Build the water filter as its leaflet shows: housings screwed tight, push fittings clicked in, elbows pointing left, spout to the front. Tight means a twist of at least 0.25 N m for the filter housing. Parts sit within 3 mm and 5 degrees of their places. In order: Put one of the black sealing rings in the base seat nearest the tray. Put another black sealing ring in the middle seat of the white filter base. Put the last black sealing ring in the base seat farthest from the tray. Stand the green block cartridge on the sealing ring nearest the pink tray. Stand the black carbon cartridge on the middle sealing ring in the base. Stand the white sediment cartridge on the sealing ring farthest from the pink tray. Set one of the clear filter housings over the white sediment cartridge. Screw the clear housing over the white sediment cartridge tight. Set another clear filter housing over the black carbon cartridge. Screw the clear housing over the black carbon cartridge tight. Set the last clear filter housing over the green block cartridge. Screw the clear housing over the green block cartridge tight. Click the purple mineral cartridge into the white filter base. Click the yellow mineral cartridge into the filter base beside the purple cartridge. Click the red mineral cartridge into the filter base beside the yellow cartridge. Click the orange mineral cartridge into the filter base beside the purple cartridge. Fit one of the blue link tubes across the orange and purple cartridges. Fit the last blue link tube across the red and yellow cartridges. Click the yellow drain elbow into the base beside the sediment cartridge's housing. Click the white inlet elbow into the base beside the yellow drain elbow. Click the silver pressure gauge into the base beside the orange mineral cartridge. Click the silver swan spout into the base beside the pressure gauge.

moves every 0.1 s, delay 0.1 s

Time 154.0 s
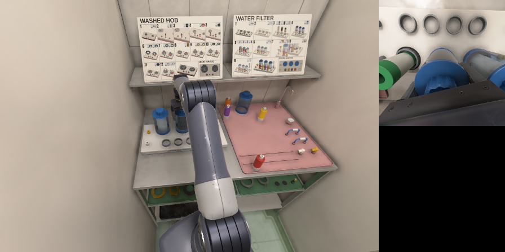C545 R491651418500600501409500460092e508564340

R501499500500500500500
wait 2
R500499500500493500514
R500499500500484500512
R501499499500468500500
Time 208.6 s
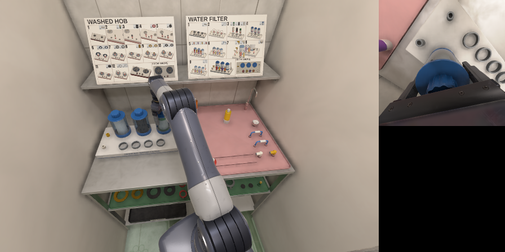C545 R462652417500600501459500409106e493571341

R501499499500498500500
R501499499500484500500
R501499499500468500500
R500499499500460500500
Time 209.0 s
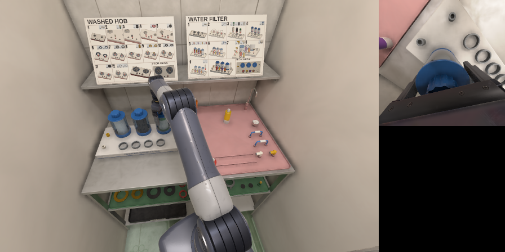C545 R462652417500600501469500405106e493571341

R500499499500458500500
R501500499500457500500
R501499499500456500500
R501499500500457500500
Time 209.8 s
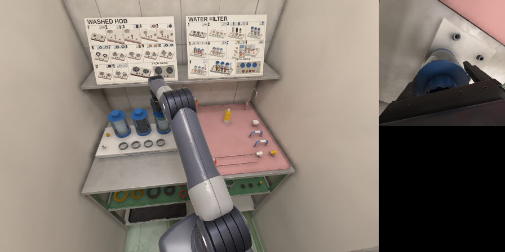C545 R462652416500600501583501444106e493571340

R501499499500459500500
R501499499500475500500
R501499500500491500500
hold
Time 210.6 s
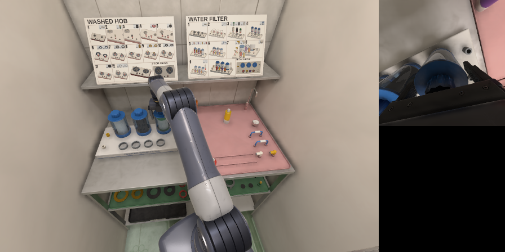C545 R462651416500600501600500497106e493570340

R500484489
R500484489
R500484489
R501484488
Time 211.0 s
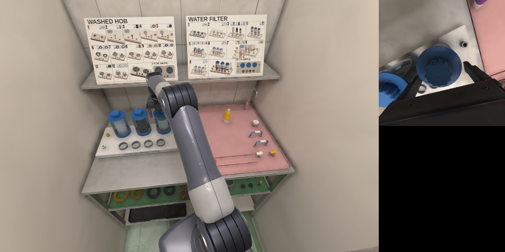C545 R462643411500600501600500497106e494562334

R501483488
R502480487
R505477485501500500500
R516476485504500500500
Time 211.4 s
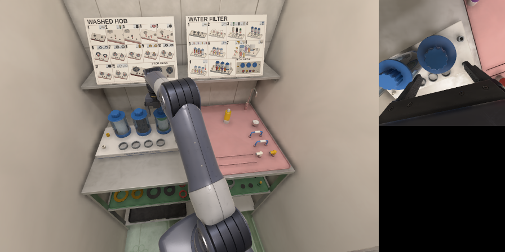C545 R462635405500600502600500497106e496555328

R528476489507501500500
R540480499510501500500
R546488509512501500500
R546498520513502499500
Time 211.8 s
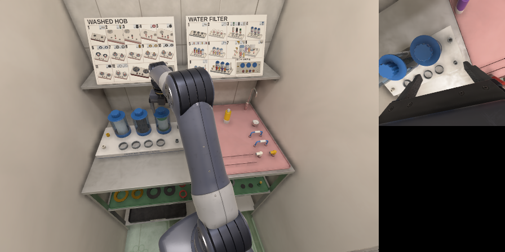C545 R473627402500599512600501496106e503546320

R543506527514502499500
R538514533514502499500
R532520537514503499500
R526525539514503498500
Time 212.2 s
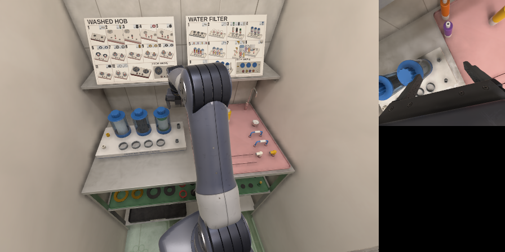C545 R492629414501595531600501493106e510543319

R522527538514502498500
R520528538513502499500
R518528536512502499500
R513526530509501499500
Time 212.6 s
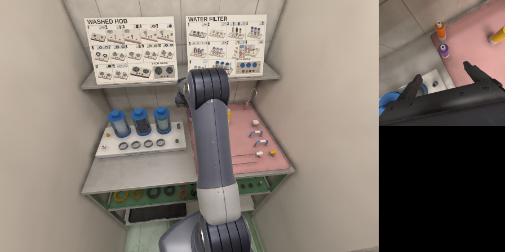C545 R502640431505587549599500489106e512550328

R508522523506501500500
R505517516
R502512510502500500500
hold
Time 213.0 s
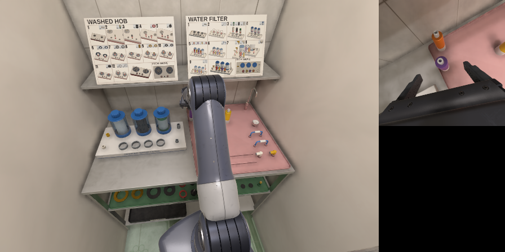C545 R506651441507582557599501488106e513559337

R500501500
hold
hold
hold
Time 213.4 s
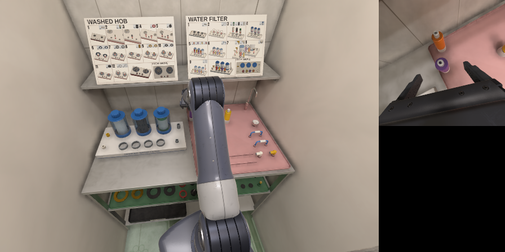C545 R507652443507581558599501488106e513560338

R502508505500500500460
R503518511500500500460
R503524515500500500460
R503524517500500500468
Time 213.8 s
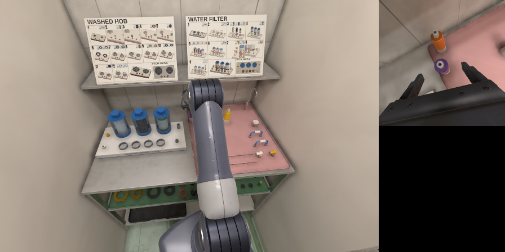C545 R507658446507582557599500488087e513566343

R502520514
R502512508
R501505503
hold
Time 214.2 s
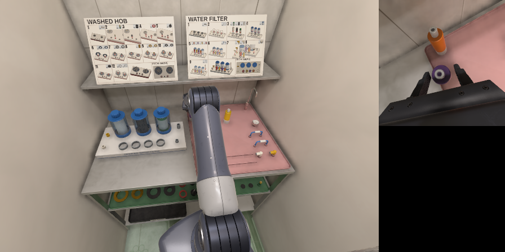C545 R508665451507582557599500488060e513572346

hold
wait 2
R500499499500500500469
hold
hold
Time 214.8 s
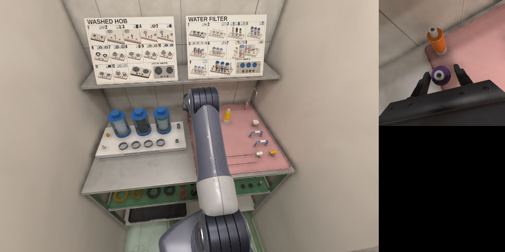C545 R508666452507582557599500488060e513573347

hold
hold
hold
hold
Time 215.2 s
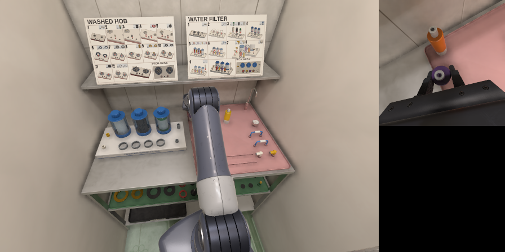C545 R508666452507582557599500488039e513573347

hold
R501489499
R500478497
R497469488
R494468477
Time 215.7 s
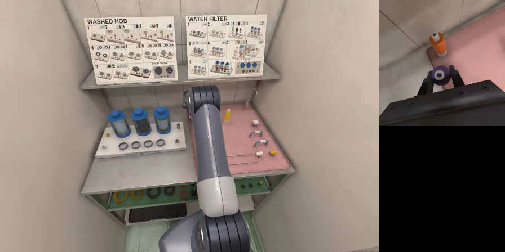C545 R508660450507582557599500488039e513570345

R491469466
R488473458
R486477455
R485480455
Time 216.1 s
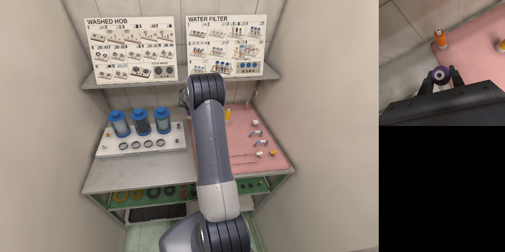C545 R502646433507581558599500488039e511552330

R482484454
R479488453
R477491455499500500500
R473493456
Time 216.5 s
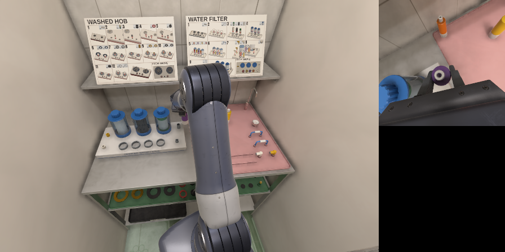C545 R493641413507582557599500488039e509541315

R468496458
R465499463
R460500468
R456501474
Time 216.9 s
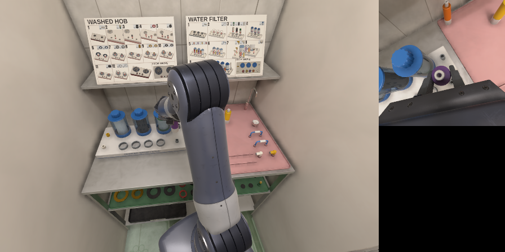C545 R480640398507582557599500488039e505538308

R453502481
R452504486
R452506489500500500500
R454508491
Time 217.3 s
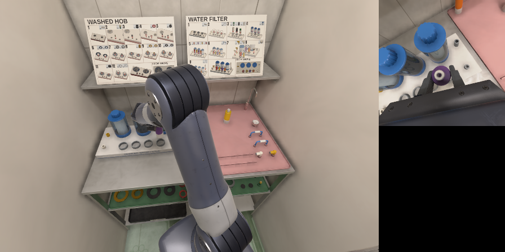C545 R456642390507582557599500488039e493541306

R463512493
R474516495
R486515497501500501500
R495512498
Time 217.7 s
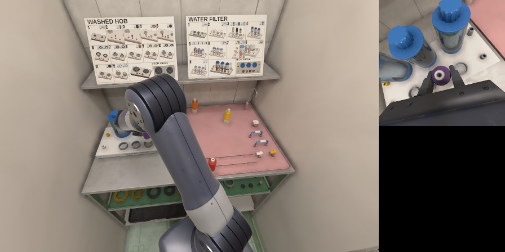C545 R443648388507582557599500487039e484546308

R500506499
hold
hold
R501499499
hold
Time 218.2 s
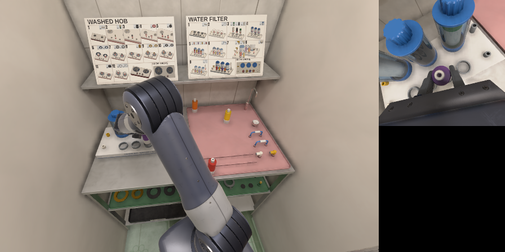C545 R443650388507582557599501488039e484547309

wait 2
R501504500
R501508500
R501509499
R501509499
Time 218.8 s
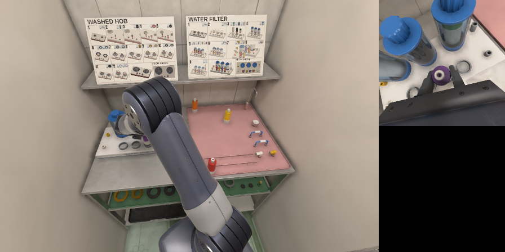C545 R443652388507582557599501487039e483548310

R501509499
R501509499
R501507499
R501506499
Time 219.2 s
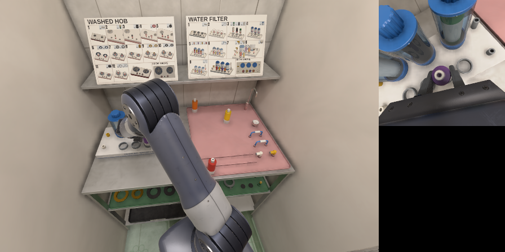C545 R443657388507581558599501488039e481550311

R500506499
R500505499
R500501499499500500500
R500497499
